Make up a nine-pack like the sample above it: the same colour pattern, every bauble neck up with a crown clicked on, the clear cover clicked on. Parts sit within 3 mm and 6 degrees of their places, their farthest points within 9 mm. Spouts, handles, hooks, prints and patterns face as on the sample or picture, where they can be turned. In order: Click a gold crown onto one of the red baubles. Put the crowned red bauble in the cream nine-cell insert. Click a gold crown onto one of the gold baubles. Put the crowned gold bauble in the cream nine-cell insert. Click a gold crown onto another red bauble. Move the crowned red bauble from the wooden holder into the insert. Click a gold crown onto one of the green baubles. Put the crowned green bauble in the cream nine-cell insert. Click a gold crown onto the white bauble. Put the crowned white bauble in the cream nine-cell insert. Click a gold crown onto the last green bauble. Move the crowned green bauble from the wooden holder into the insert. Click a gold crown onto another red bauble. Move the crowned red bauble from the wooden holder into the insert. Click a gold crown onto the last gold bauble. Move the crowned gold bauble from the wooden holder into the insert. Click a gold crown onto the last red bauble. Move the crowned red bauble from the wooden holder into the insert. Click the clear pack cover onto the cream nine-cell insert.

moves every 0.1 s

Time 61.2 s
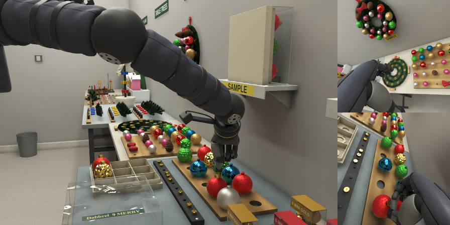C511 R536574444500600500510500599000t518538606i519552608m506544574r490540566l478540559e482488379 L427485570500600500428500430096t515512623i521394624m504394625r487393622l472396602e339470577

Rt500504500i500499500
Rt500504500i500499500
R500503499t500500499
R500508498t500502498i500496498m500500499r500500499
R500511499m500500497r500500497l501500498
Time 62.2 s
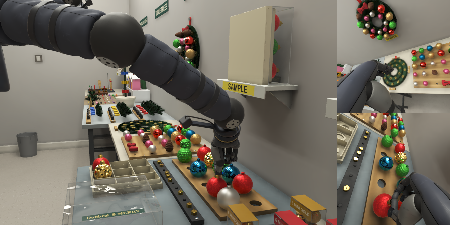C511 R536577444501600501511499599000t518539604i520550605m507544568r491540561l479540555e482490381 L426485570500600500428500430096t515512623i521394624m504394625r487393622l472396602e339470577

Rt501506499i501495499m500500497r500501498l501501498
Rt500504501i500497501m500500499l500501499
R499517498r499501501
R499510498t500501502i499500502m500500502l500500502
R500503498t500494504i498509503m500499505r500500502
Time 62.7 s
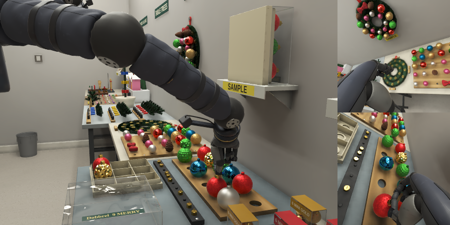C511 R536577444500600500510500599000t517539604i520550605m507544568r490541560l478541555e482490380 L426485570500600500428500430096t515512623i521394624m504394625r487393622l472396602e339470577

R500498498t500489504i498515503m500500502r500500502l501498505
R500494498t500488502i498515502m500500502r500500502l501498503
R499493499t500489502m500500502r500500502l500499503
R499495500m499500504r500500502
Rt500499500r500500502
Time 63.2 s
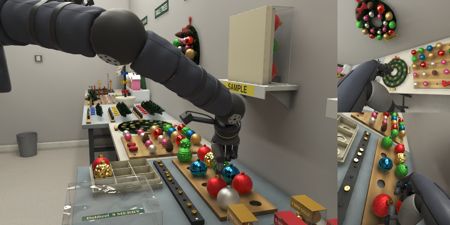C511 R536574444500600500510500599014t518526607i518566608m506543573r490541564l479539559e482488379 L427485570500600500428500430096t515512623i521394624m504394625r487393622l472396602e339470577

Rt500501500m500500502r500500502
hold
Rt500501500r500499501
hold
R499504499500496500500r500500501
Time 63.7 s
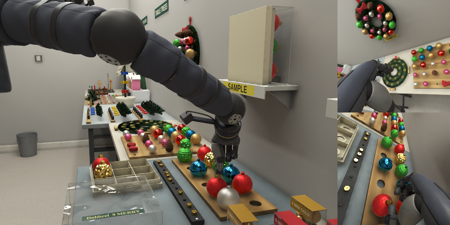C511 R536574444500600500510500599013t518527607i518567608m506543574r490540566l479539559e482488379 L427485570500600500428500430096t515512623i521394624m504394625r487393622l472396602e339470577

R500509498500492500500
R501513498
R500513499500498500500
R500508499
hold
